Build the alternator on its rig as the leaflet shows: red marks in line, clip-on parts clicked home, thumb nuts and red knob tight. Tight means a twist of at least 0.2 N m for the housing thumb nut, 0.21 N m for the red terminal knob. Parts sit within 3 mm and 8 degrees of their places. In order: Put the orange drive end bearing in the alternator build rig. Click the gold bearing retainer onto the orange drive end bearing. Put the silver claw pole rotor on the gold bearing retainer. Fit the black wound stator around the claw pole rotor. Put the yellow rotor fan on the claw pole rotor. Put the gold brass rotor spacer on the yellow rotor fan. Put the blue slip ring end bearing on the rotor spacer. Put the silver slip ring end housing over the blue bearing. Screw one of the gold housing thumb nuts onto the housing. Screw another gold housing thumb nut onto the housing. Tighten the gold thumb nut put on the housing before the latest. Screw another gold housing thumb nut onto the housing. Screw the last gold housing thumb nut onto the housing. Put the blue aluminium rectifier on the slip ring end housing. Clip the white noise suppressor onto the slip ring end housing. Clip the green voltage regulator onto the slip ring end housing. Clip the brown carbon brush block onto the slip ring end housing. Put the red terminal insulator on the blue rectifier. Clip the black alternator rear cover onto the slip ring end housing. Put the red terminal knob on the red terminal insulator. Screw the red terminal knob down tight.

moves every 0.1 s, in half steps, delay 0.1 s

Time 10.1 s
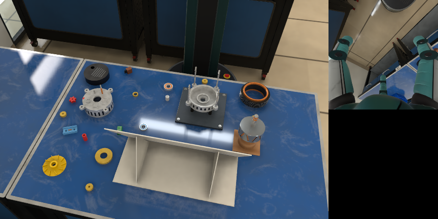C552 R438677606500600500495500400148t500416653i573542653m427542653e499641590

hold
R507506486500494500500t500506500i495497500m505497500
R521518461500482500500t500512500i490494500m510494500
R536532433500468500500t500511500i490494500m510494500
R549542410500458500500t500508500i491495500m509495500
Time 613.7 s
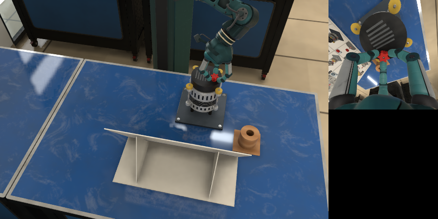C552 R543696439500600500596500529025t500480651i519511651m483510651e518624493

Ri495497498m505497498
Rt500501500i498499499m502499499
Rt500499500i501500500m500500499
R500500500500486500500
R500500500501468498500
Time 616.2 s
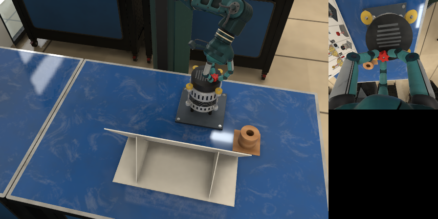C552 R543696439500600500579500561024t500480651i518511651m483510652e512642500

R500500500500542500500t500502499i494497497m507496497
R501500498500540500500i495497498
R500498500500536500500t500502499i496498498m505497498
R500498500501522498500t500501500i499499500m501499500
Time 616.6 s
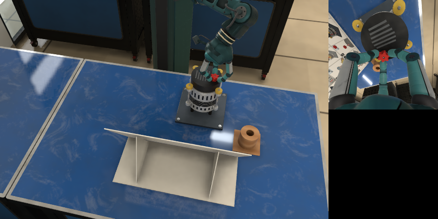C552 R543696439500600500593500538024t500480651i519511651m483510652e516631495

R500500500501502498500t500499500i500500499m499500500
R500500500500480500500i501500500
R500500500500464500500
R499500502500456500500
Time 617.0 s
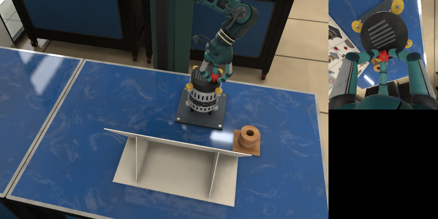C552 R543696439500600500593500538027t500479651i520512652m482510652e516629494

R499500502500454500500
R499500502500448500500i499499500
R500500500500424500500
R500502500500400500500
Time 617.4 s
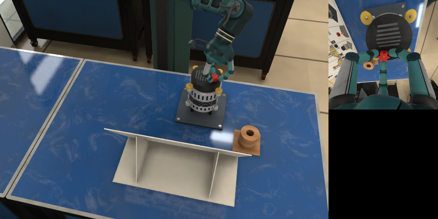C552 R543696439500600500577500564028t500478651i521512652m482511652e513642500

R499502502500388500500
R497500501498386499500t500497501i501501500m502499500
R497500501498386499500t500500501i498499499m503498499
R498500499500396500500t500504499i493496498m507496497
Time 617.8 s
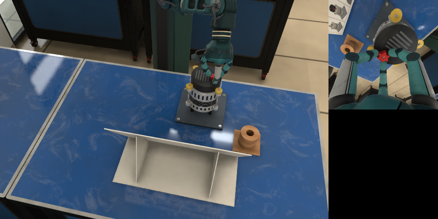C552 R543696439500600500500500600028t500477652i520512652m482510652e504655506

R498500499500436500500t500508497i489494496m511494495
R498500499498488499500
R498500499500548500500m510494495
R498500499503592499500
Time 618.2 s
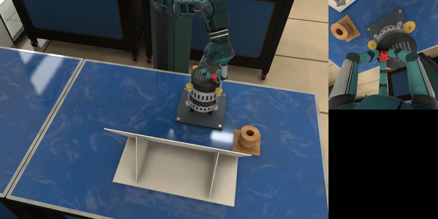C552 R543696439500600499464501593024t500480651i518511651m483510652e500659507

R499500497500612500500
R500500500499616502500
R500500500499614502500t500504498
R500500500500608500500
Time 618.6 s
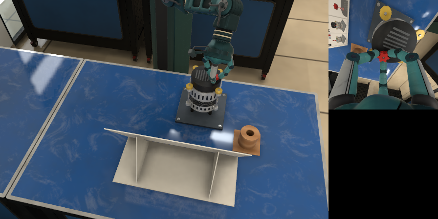C552 R543696439500600500536500593024t500480651i518510652m483510652e507652504

R498498499500582500500
R498498499500556500500
R500498500500544500500t500503499i493496497m508495496
R500498500500540500500t500502499i494497497m507496497
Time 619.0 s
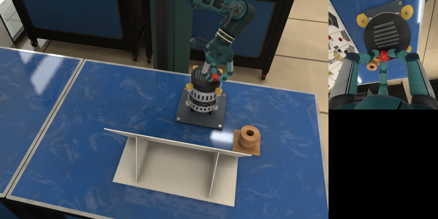C552 R543696439500600500586500552024t500480651i518511652m483510652e514639498

R501500498500540500500i495497497m506496497
R500498500500532500500t500502499
hold
hold
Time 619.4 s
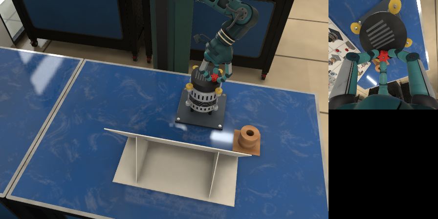C552 R543696439500600500595500530025t500479651i519511651m483510652e517626494

hold
Rt500501500i497498499m503498499
R500500500500496500500t500501500i499500500m501500500
R500500500500480500500t500499500i501500500m499500500
R500500500500464500500
R499500502500456500500
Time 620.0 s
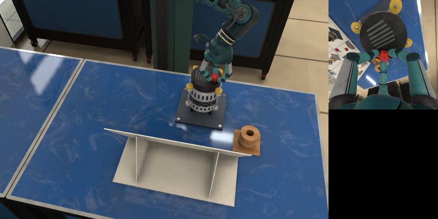C552 R543696439500600500595500531026t500479651i520511652m483510652e517629494

R499500502500456500500
R500500500500450500500t500501500
R500500500500428500500i499499500
R499502502500402500500
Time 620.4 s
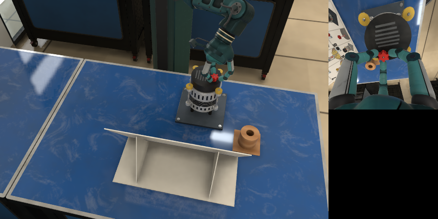C552 R543696439500600500577500564028t500478651i520512652m482510652e513641500

R497502501500388500500
R497500501500386500500t500498501i501501501m502499501
R498500499500386500500t500500501i498499499m502499499
R498500499498394499500t500504499i494497498m507496497
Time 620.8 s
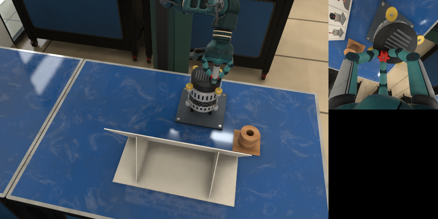C552 R543696439500600501512499599028t500478652i520512652m482511652e505655506

R498500499498432499500t500508497i490494496m510494495
R498500499500482500500i490494496m511494495
R498500499501544498500
R498500499501590498500
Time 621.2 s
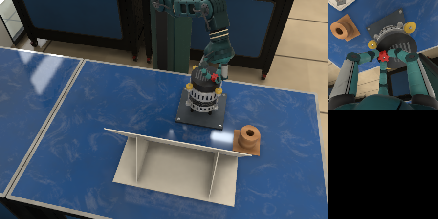C552 R543696439500600499462500593024t500480651i518511652m483510652e500658506

R500500500500610500500
R500500500502614501500
R500500500500616500500m510494495
R500500500499610502500
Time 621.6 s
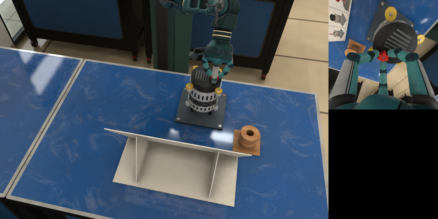C552 R543696439501600501534499594024t500480651i518511652m483510652e507652504

R500498500499584502500
R500498500499558502500
R500498500500544500500t500503499i493496497m508495496
R500500500500540500500t500502499i495497498m506496497
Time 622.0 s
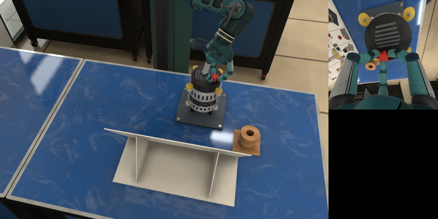C552 R543696439500600500583500556024t500480651i518511652m483510652e514639499

R501500498501540498500
R500498500501532498500t500501499i497498498m504498498
R500498500500516500500t500501500i499500500m501500500
R500500500500496500500t500499500i501500500m499500500
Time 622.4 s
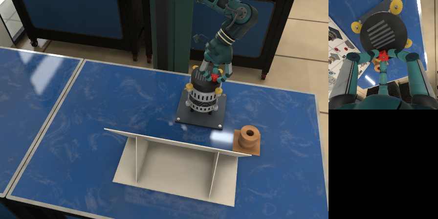C552 R543696439500600500595500531025t500479651i519511652m483510652e517627494

R500500500500474500500m499501500
R500500500500460500500t500499500
R499500502500454500500
R500500500500454500500
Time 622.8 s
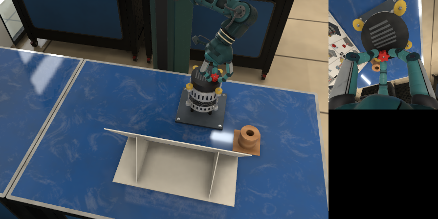C552 R543696439500600500590500544028t500478652i520512652m482511652e515634496

R500502500500442500500
R500500500500416500500
R499500502500396500500
R497500501500388500500
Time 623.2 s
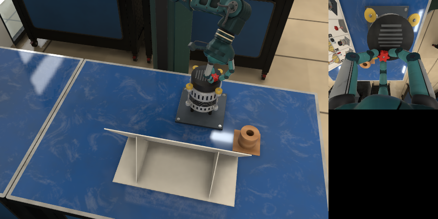C552 R544696439500600501561499579028t500478652i520512652m481511652e511646502

R497500501500386500500t500503500m503498500
R498500499498386499500i501500500
R498500499498406499500t500501500m500500501
R498502499500450500500t500501499i496498499m504498498
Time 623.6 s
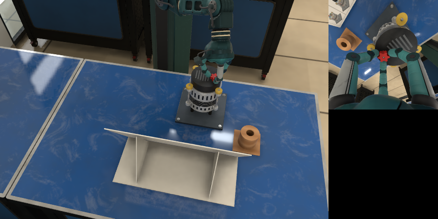C552 R543695439500600500483500599027t500479652i520512652m482511653e502657506

R497502501501506498500t500504498i492495497m509495495
R497502501501564498500t500505498i491495497m510494495
R499500502500602500500t500503499i494497498m508495496
R500500500502614501500
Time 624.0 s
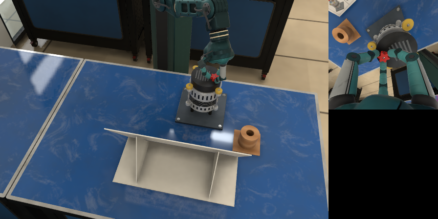C552 R543696439500600500472500596024t500480651i518511651m482510652e501658506

R500500500502616501500t500504498i493496497m509495496
R500500500499616502500t500505498i492495496m510494495
R502498501499600502500t500506498
R500498500499572502500
